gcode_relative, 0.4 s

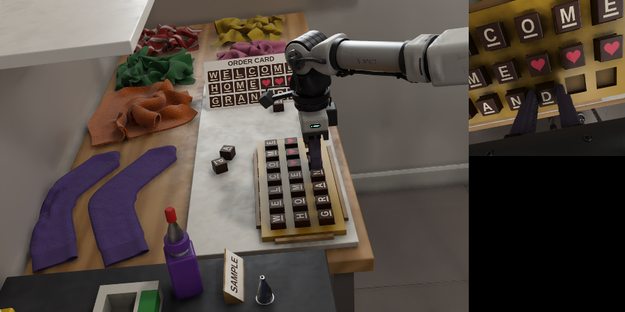R 614 199 43, 0 0 -100, 21 -98 0, 25. Camera 485 1137 671, 25 -81 -54, -97 -22 -12

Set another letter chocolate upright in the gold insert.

G91 G1 X0.0 Y0.0 Z-3.0 A0.0 B0.0 C0.0 S40.3
